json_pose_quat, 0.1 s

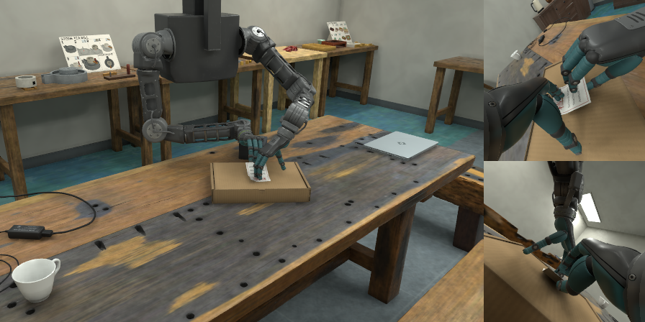R 463 -14 89, 67 -33 -67, 66 -17 74, 19, tips 14 29 124, 21 62 125, 4 63 125, -13 63 122. L 528 3 73, 2 9 -100, 10 99 9, 96, tips 15 10 124, 21 -104 125, 8 -101 125, -13 -105 121. Base. Camera 1699 -916 711, -77 52 -38, 55 83 3
{"right": {"position": [0.463, -0.014, 0.089], "rotation": [0.362, 0.740, 0.535, 0.188], "gripper": 0.019, "thumb": [0.014, 0.029, 0.124], "index": [0.021, 0.062, 0.125], "middle": [0.004, 0.063, 0.125], "ring": [-0.013, 0.063, 0.122]}, "left": {"position": [0.528, 0.003, 0.073], "rotation": [0.007, 0.052, 0.998, 0.047], "gripper": 0.096, "thumb": [0.015, 0.010, 0.124], "index": [0.021, -0.104, 0.125], "middle": [0.008, -0.101, 0.125], "ring": [-0.013, -0.105, 0.121]}, "base": [0.000, 0.000, 0.000]}

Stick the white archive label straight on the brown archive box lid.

{"right": {"position": [0.451, -0.007, 0.090], "rotation": [0.360, 0.741, 0.535, 0.187], "gripper": 0.018, "index": [0.021, 0.063, 0.125]}, "left": {"position": [0.523, 0.010, 0.061], "rotation": [0.001, 0.054, 0.996, 0.069], "gripper": 0.095, "thumb": [0.016, 0.010, 0.124], "middle": [0.007, -0.096, 0.128], "ring": [-0.012, -0.105, 0.121]}}
